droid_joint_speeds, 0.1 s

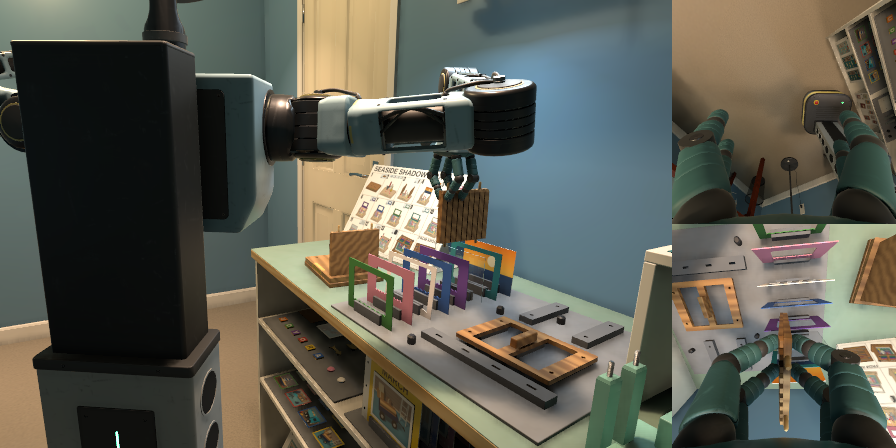R joints 84 114 -68 118 100 -103 -27, 280 -497 1075, -1 -1 -100, 84 54 -1, 8, tips 19 -11 130, 19 13 130, -19 12 131, -19 -12 130. L joints -3 103 21 106 108 -103 111, 385 421 1133, 0 0 -100, 0 -100 0, 112, tips 19 66 131, 19 -66 131, -19 -66 131, -19 66 131. Torso joints 715. Base. Camera -639 -319 1203, 97 7 -21, 7 -100 2

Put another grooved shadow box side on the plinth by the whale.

[0.10, -0.77, 0.06, 0.04, 0.00, -0.16, 0.80, 1.00, 0.000, 0.000, 0.000, 0.000, 0.000, 0.000, 0.000, 0.000, 0.000, 0.000, 0.000, 0.000, 0.00, 0.00, 0.00, 0.00, 0.00, 0.00, 0.00, 0.00, 0.000, 0.000, 0.000, 0.000, 0.000, 0.000, 0.000, 0.000, 0.000, 0.000, 0.000, 0.000, 0.000, 0.000, 0.000, 0.00]
